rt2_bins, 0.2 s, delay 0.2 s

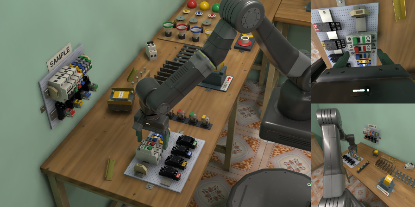R 496 390 63, 0 -1 -100, 100 0 0, 87. Base. Camera 48 1303 1058, 33 -70 -63, -92 -40 -3

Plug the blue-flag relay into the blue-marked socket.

0 132 90 137 128 128 127 145 128 128 128
